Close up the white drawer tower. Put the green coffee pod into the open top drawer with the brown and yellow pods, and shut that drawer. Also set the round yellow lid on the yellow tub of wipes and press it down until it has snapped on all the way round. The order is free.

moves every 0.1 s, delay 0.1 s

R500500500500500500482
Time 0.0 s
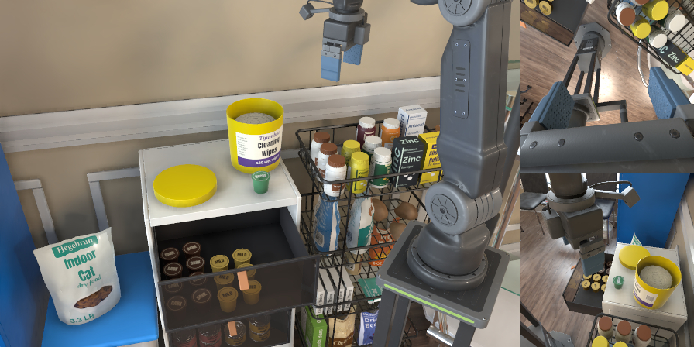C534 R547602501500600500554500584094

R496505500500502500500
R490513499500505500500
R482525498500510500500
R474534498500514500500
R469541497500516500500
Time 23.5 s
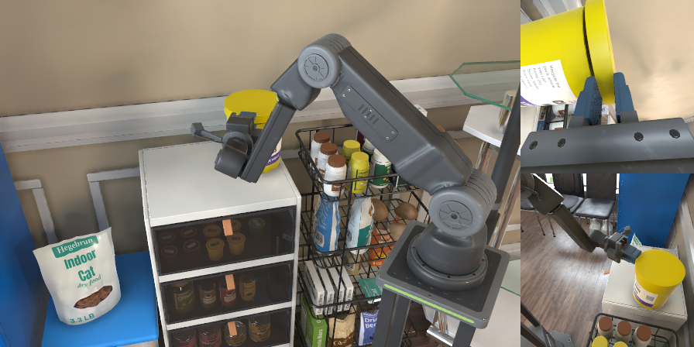C534 R497642522519500598500400500019

R500506500
R500506500
R500506500
R500506500
R500506500
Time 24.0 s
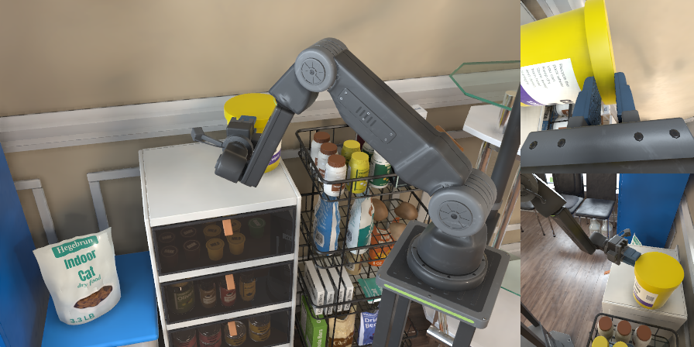C534 R497645522519500598500400500021

R500506500
R500506500
R500506500
R500506500
R500500500500500500500
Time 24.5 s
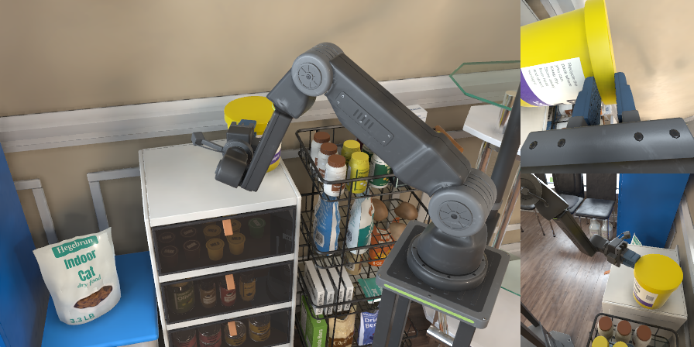C534 R497647522519499598500400499021

R500500500499500500500
hold
R500500500
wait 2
R500500500499500500540
R500500500499500500540
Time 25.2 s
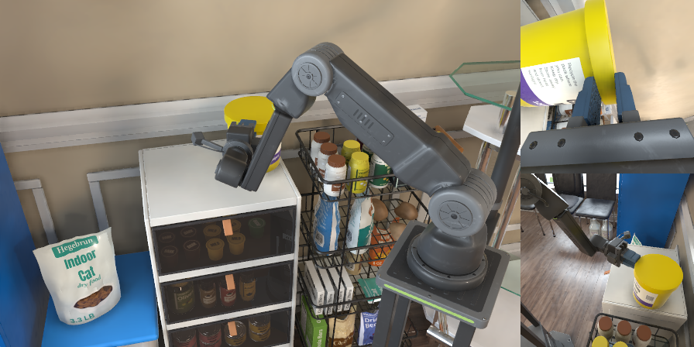C534 R497647522519499598500400499021

R500501500499500500540
R500501500499500500540
R500500500500500500539
hold
hold
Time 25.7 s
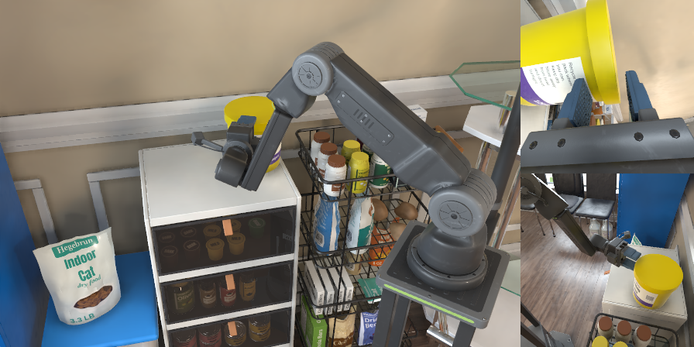C534 R497648522519500598500400500049

hold
hold
hold
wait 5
R498496493499498500500
R496491482499496499500
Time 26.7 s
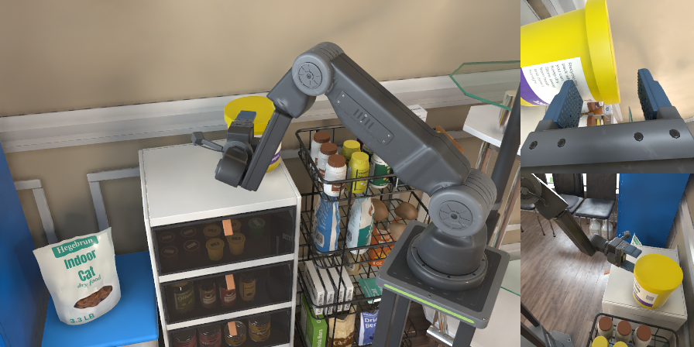C534 R497647522519500598500400500070

R497477481499500505500
R499462489498506513500
R502460500496514522500
R505469508493519527500
R507482514491522530500
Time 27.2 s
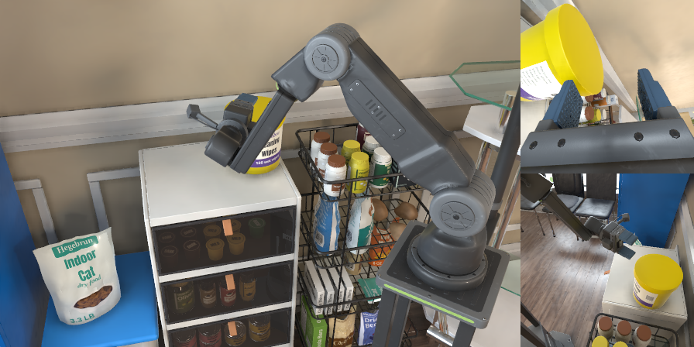C534 R497633517528510595522403503070

R507492518491523531500
R506500520491523531500
R506504520490522530500
R505505519490521531500
R504504519490521531500
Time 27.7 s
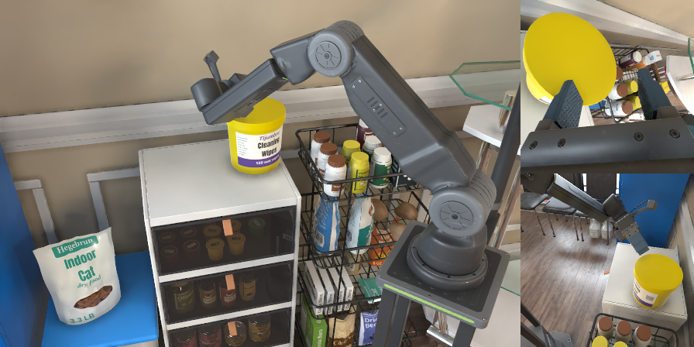C534 R500630526548547574571430498070

R503504519491521532500
R503504520491521532500
R503504522492520532500
R502505524492520532500
R502510523493518528500
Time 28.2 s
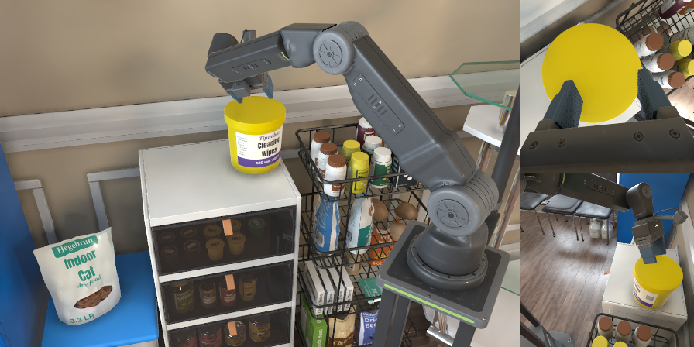C534 R502633537533581548594478473070

R502517522493515522500
R502521514495510513500
R501520506
R500517501499501500500
R500513500
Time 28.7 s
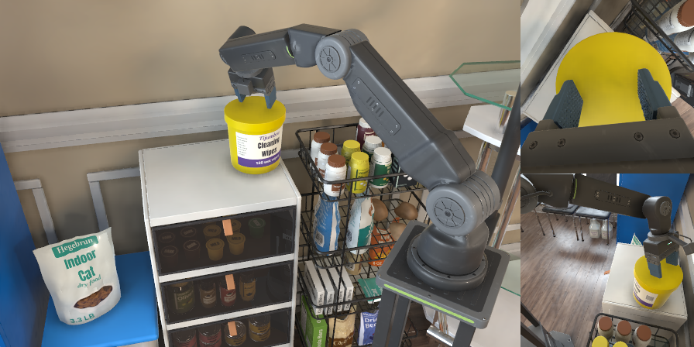C534 R503641545517592536590501456070

R500509500
R500510499
R500511499
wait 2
R501514499
R501516499500500499500
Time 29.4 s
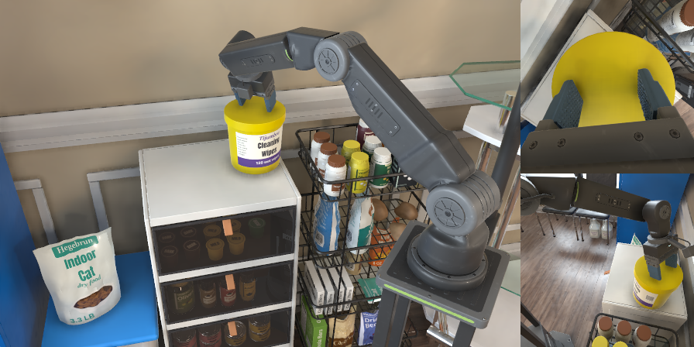C534 R503643545517592536590500456070

R500516499
hold
hold
R501503498499500499524
R502490495
R507475488
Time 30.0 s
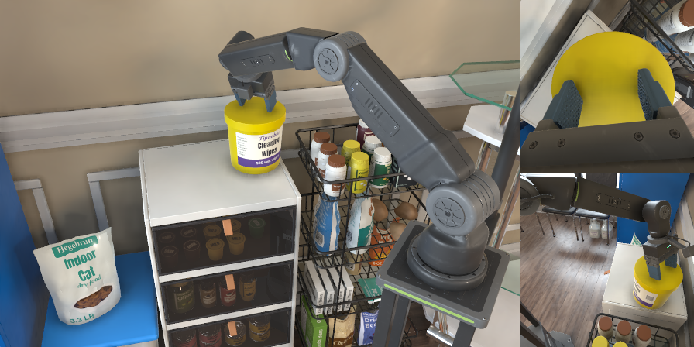C534 R503643544519592536590499456070

R512465482
R515467478
R515472478
R512477482
R509483487
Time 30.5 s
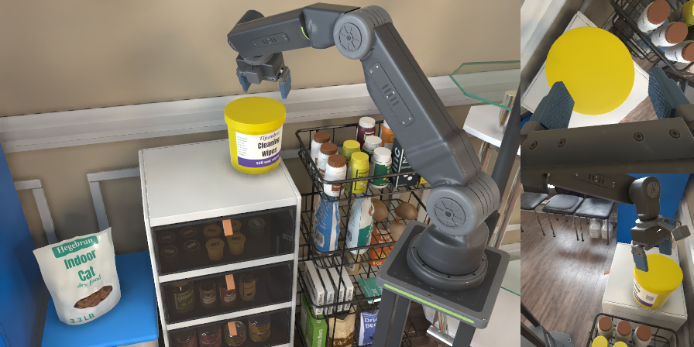C534 R509627535518591536590499456094

R505491493
hold
R500500499
hold
hold
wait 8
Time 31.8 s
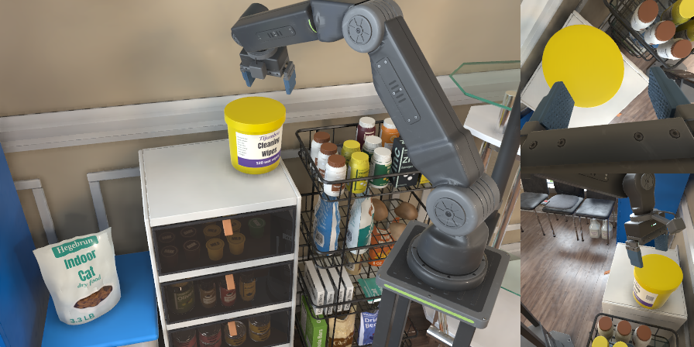C534 R511624532519591536590499456094

hold
hold
hold
hold
hold
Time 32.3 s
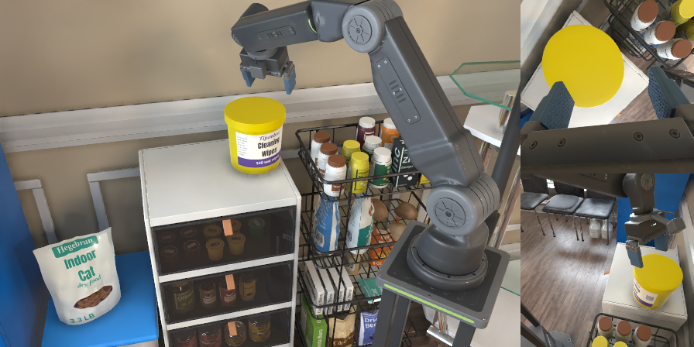C534 R511624532519591536590499456094

done
